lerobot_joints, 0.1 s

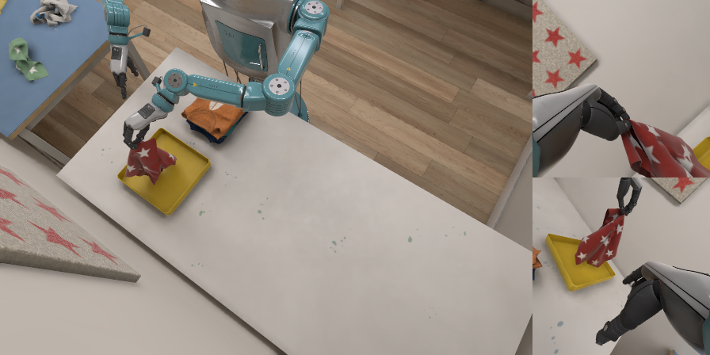R joints 63 77 -46 135 60 -61 41, 479 -266 188, 20 6 -98, 93 31 21, 69, tips 15 -10 123, 15 103 125, 7 44 75. L joints 103 12 -85 85 26 -63 73, 678 -45 291, 55 -14 -82, -79 20 -57, 0, tips 16 -43 122, 21 -57 125, 5 -54 123. Torso joints 246. Base. Camera 869 545 1196, -28 -20 -94, -47 88 -5
{"right_j1.pos": 62.8, "right_j2.pos": 77.4, "right_j3.pos": -46.0, "right_j4.pos": 134.5, "right_j5.pos": 59.6, "right_j6.pos": -61.0, "right_j7.pos": 40.6, "right_grip.pos": 72, "right_thumb_x.pos": 14.7, "right_thumb_y.pos": -10.3, "right_thumb_z.pos": 123.5, "right_index_x.pos": 15.1, "right_index_y.pos": 103.3, "right_index_z.pos": 124.5, "right_middle_x.pos": 6.6, "right_middle_y.pos": 43.6, "right_middle_z.pos": 74.9, "left_j1.pos": 103.1, "left_j2.pos": 12.2, "left_j3.pos": -84.6, "left_j4.pos": 85.4, "left_j5.pos": 26.2, "left_j6.pos": -63.0, "left_j7.pos": 73.1, "left_grip.pos": 0, "left_thumb_x.pos": 16.3, "left_thumb_y.pos": -43.3, "left_thumb_z.pos": 122.0, "left_index_x.pos": 21.2, "left_index_y.pos": -56.7, "left_index_z.pos": 125.0, "left_middle_x.pos": 4.8, "left_middle_y.pos": -53.8, "left_middle_z.pos": 122.9, "t1.pos": 245.6, "forward.pos": 0.0, "left.pos": 0.0, "turn_left.pos": 0.0}

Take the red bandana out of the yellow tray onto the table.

{"right_j1.pos": 62.8, "right_j2.pos": 77.4, "right_j3.pos": -46.0, "right_j4.pos": 134.5, "right_j5.pos": 59.6, "right_j6.pos": -61.0, "right_j7.pos": 40.6, "right_grip.pos": 80, "right_thumb_x.pos": 14.7, "right_thumb_y.pos": -11.7, "right_thumb_z.pos": 123.5, "right_index_x.pos": 19.8, "right_index_y.pos": 105.3, "right_index_z.pos": 124.5, "right_middle_x.pos": 4.5, "right_middle_y.pos": 66.5, "right_middle_z.pos": 113.0, "left_j1.pos": 103.1, "left_j2.pos": 12.2, "left_j3.pos": -84.6, "left_j4.pos": 85.4, "left_j5.pos": 26.2, "left_j6.pos": -63.0, "left_j7.pos": 73.1, "left_grip.pos": 0, "left_thumb_x.pos": 17.0, "left_thumb_y.pos": -55.4, "left_thumb_z.pos": 116.9, "left_index_x.pos": 20.3, "left_index_y.pos": -45.2, "left_index_z.pos": 120.6, "left_middle_x.pos": 4.9, "left_middle_y.pos": -52.1, "left_middle_z.pos": 122.1, "t1.pos": 245.6, "forward.pos": 0.0, "left.pos": -0.1, "turn_left.pos": 0.0}
